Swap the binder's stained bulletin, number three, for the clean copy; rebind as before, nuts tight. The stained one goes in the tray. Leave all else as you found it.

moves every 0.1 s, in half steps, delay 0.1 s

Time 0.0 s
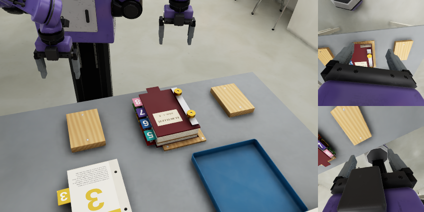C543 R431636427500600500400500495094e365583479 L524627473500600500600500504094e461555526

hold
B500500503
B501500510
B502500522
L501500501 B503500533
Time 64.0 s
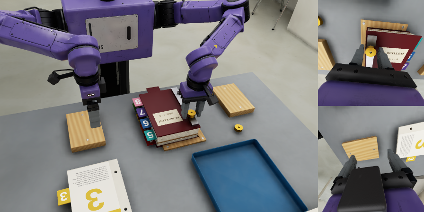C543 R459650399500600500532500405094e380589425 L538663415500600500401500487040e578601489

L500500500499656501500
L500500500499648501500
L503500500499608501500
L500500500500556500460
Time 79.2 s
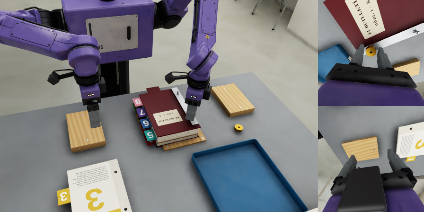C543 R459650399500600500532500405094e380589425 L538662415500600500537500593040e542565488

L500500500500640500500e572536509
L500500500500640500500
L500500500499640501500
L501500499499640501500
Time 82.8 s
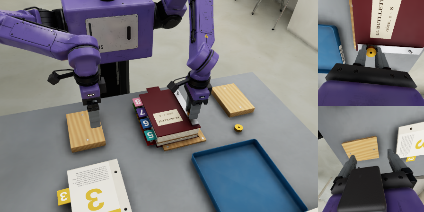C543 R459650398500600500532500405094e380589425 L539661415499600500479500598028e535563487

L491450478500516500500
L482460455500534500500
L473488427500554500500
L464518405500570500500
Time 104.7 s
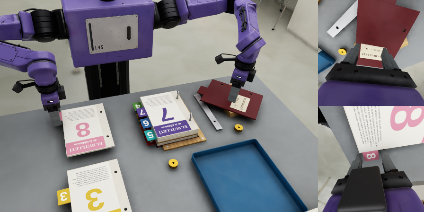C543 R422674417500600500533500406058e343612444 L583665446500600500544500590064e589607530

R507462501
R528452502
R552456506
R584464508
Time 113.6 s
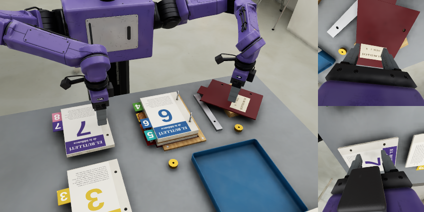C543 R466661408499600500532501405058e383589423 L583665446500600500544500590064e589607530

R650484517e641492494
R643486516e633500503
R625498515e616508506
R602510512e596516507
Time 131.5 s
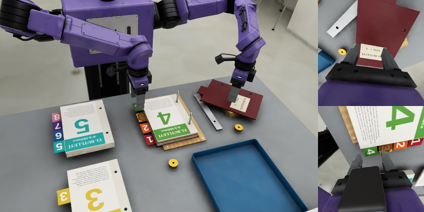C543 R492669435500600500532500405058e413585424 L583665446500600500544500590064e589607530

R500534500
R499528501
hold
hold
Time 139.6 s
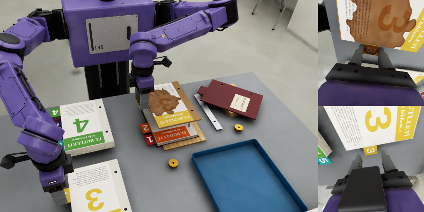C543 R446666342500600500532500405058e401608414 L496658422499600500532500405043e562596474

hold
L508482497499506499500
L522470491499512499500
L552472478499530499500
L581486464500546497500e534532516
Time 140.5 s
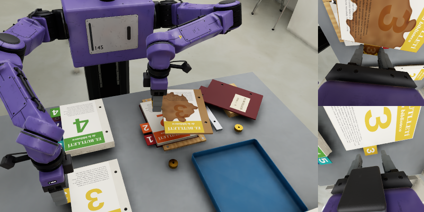C543 R446666342500600500532499405058e401608414 L511655415500600500502500400043e568601477

L636514442499578499500e529556514
L639514442500578497500e521556509
L639514442500578497500
L637514441499578499500
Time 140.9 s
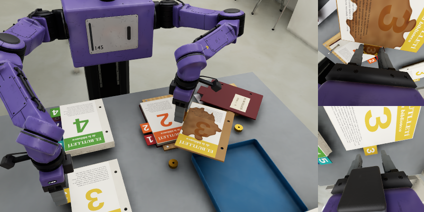C543 R446666342500600499532499405058e401608414 L531657406499600500461500408043e573610479

L636514442499578499500
R499500501 L635512441499578499500
L633512442497578497500
L629516444497574497500e471532467
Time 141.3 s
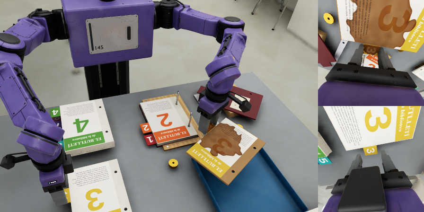C543 R446666342500600499532499405058e401608414 L552659397499600501426500432043e573616477

L609534453497564497500e470536465
L584552464499550499500
L555558478499532499500
L528552488
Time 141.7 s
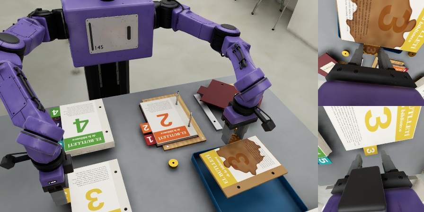C543 R446666342500600499532499405058e401607414 L570663389500600501407500463043e568621472

L510534493
hold
hold
hold
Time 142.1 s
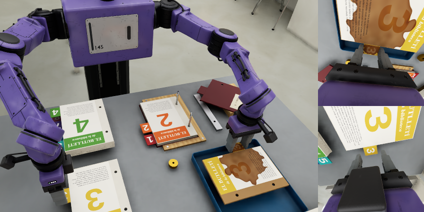C543 R446666342500600500532499405058e401607414 L574670387500600500405500470043e567624470

hold
L500512500
L500526500
L500540500
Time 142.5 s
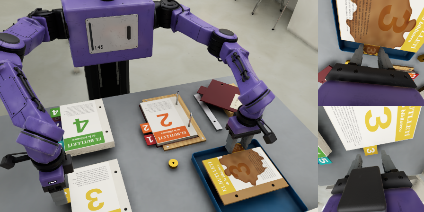C543 R446666343500600500532499405058e401607414 L574671387500600500405500470043e567624470

L500542500
L500538500
L500528500497500500500
hold
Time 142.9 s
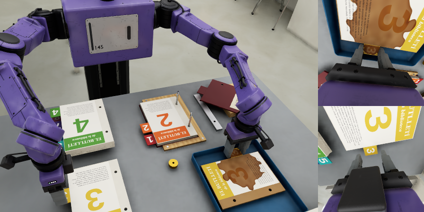C543 R446666342500600500532500405058e401607414 L574678387500600500405500470043e567627471

L500508500499500501515
hold
L499502501500500500500
hold
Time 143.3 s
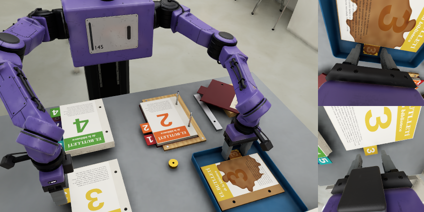C543 R446666343500600500532499405058e401607414 L574679387500600500405500470058e567628471

L500500500
hold
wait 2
R501512501 L500478500
R501524501 L500456503e501488499
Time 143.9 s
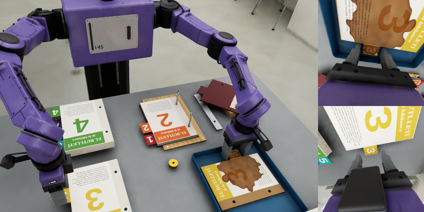C543 R446666343500600500532499405058e401607414 L574679387500600500405500470058e567628471

R501536501 L500434508500498500500
R501536501 L503426520500492500500
R501532501 L508436547500482500500
R501526501 L513454576500470500500
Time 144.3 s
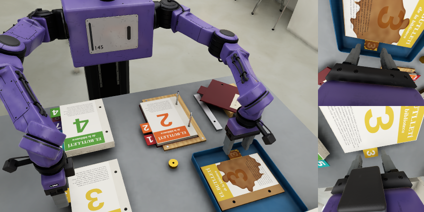C543 R446671343500600500532500405058e401609413 L574671388500600499405500469058e568625472

R501518501 L516470604501460501500
R501510501500498500460 L518480626501452501500e580494619
R500504500500498500460 L518482637501448501500
R500500500500500500460 L518484640501446501500
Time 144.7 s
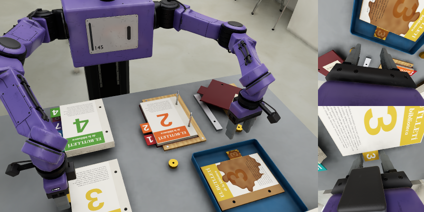C543 R447674343500600500532500405043e401610413 L576665401501600499412500452058e579622485

R500500500500500500490 L520486641501446501500
R500500500500500500490 L518486640503446503500
R497500500500500500490 L517486638503446503500
R499498501 L517488633504448501500
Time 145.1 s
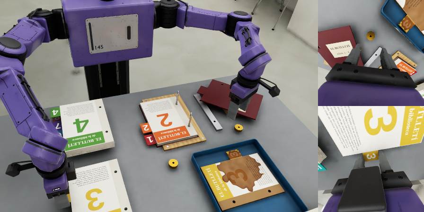C543 R447674343500600500532500405043e401610413 L580662422501600498429499429058e589620505

R503480508 L515496620503454500500
R510462518 L513506599503462500500
R528452543e479466507 L508518569501472501500
R542452571e468460511 L506526542
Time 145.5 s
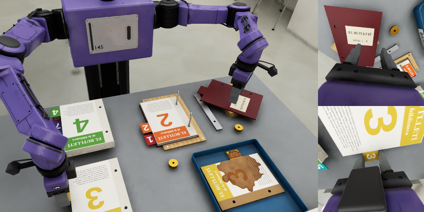C543 R447672344500600500532500405043e401609413 L583661441501600499449500414058e591620524

R558456598 L502524521
R566458613
R572458622
R573460626
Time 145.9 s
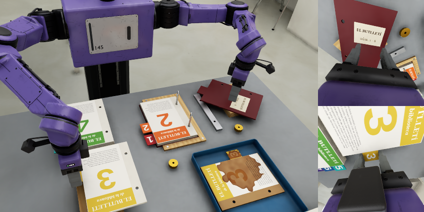C543 R455665356500600499532499405043e396602415 L583665446500600499456499410058e591621529

R575460630e500454517 L501500501
R575460630
R575460630
R576460629
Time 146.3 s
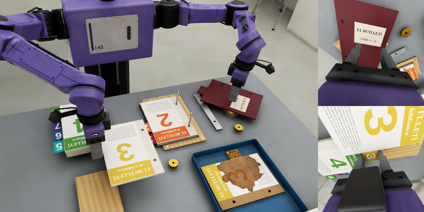C543 R467659375500600499532499405043e395594418 L583665446500600500456500410058e591621529

R576460629
R576462629e539458523
R576462629e543460525
R575462627e549462527
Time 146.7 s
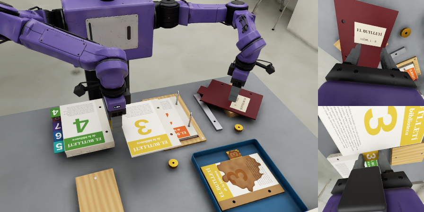C543 R479653394500600499532499405043e400586422 L583665446500600500456500410058e591621529

R572466625e553462529
R567476618e553468529
R556506598
R542536574
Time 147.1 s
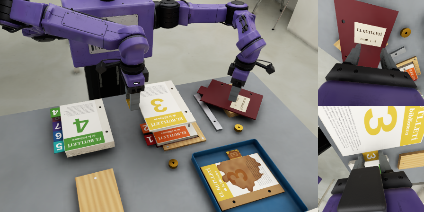C543 R490648413500600499532500405043e408580426 L583665446500600500456500410058e591621529

R526552545
R513552524
R504536510
hold
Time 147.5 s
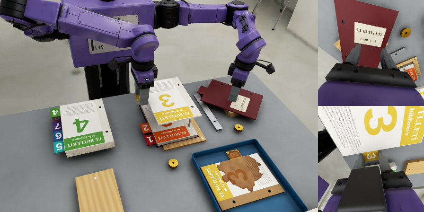C543 R496654423499600500532500405043e414580427 L583665446500600499456500410058e591621529

hold
R500502500
hold
hold
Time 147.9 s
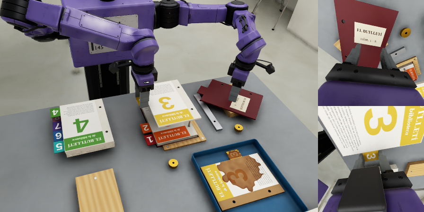C543 R496657423500600500532500405043e415581427 L583665446500600499456500410058e591621529

hold
R501508501
R501516501
R500522500
R500524500
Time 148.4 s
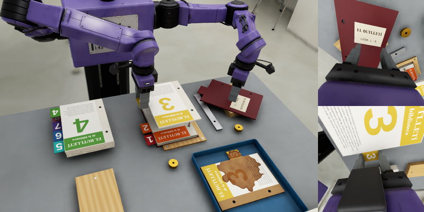C543 R496658423500600500532500405043e415582426 L583665446500600499456500410058e591621529

R500526500
R500526500e503516489
R500524500
R500522500
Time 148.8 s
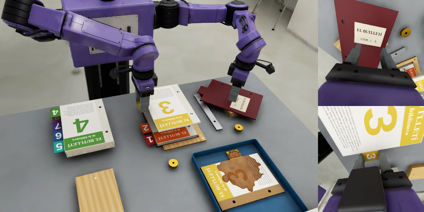C543 R496662423500600500532500405043e416583425 L583665446500600499456500410058e591621529

R500516500
R500508500
hold
hold
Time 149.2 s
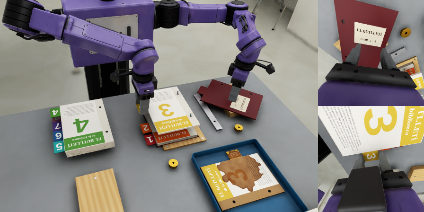C543 R496665423500600500532500405043e416585424 L583665446500600499456500410058e591621529

hold
R500516500
R500532500
R500548500
R500554500
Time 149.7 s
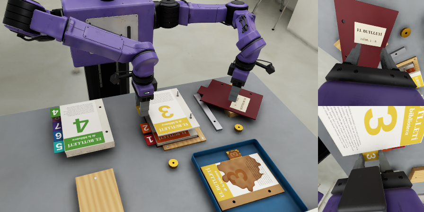C543 R496668423500600500532500405043e417586424 L583665446500600499456500410058e591621529

R500548500
R499540501
hold
R500512500500500500515
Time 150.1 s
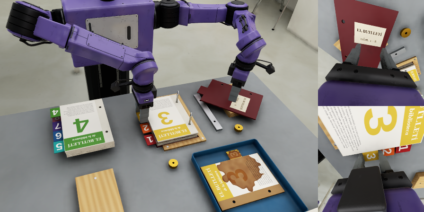C543 R496675423500600500532500405043e418588423 L583665446500600499456500410058e591621529

hold
hold
hold
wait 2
R497480500e489496500
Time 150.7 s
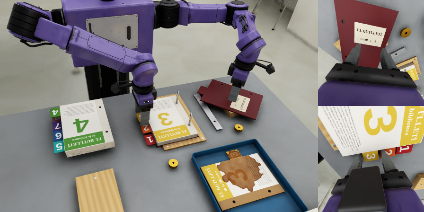C543 R496676423500600500532500405058e419589423 L583665446500600499456500410058e591621529

R492462500e479488502
R472450498
R446450495
R414458492
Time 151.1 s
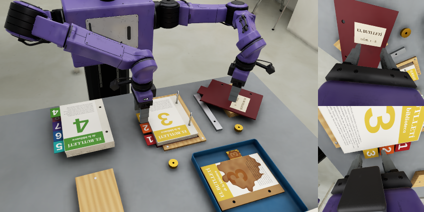C543 R495672423500600500532500405058e416588423 L584665446500600499456500410058e591621529

R389464488
R372470488e369486507
R365470487
R361472489500500500500
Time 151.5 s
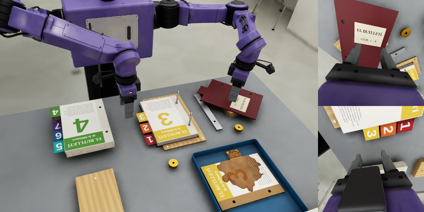C543 R480666421500600500532500405058e401583424 L583665446500600499456499410058e591621529

R361472489
R361472489e354520540
R361472489e355532547
R361472489e357546554
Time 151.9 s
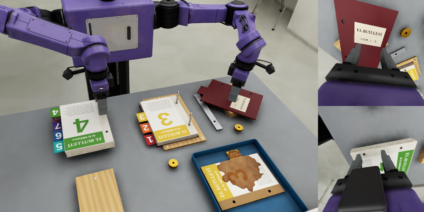C543 R459661420501600499532499405058e378584428 L583665446500600499456499410058e591621529

R363472487
R368474490
R378478491
R397494492
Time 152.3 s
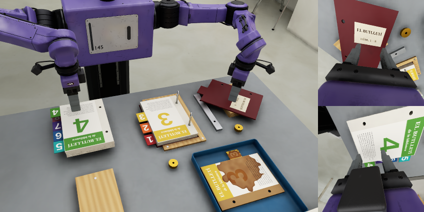C543 R438657418501600499532499405058e356592438 L583665446500600499456500410058e591621529

R418510493
R446526495
R470532496
R487526499
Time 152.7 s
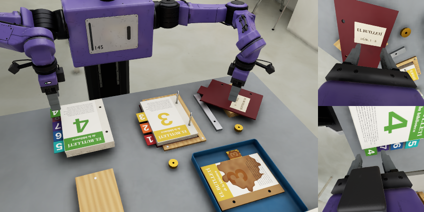C543 R424657417501600499532499405058e344603446 L583665446500600499456500410058e591621529

hold
hold
hold
hold
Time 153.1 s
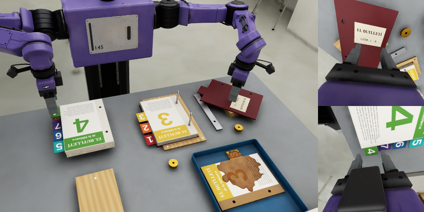C543 R422660417500600499532499405058e343605446 L583665446500600499456500410058e591621529

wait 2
R500514500
R499526499
R499536499
R499536499
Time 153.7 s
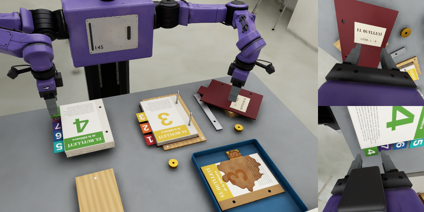C543 R422662417500600499532499405058e343605446 L583665446500600499456500410058e591621529

R500534500
R500528500
hold
hold
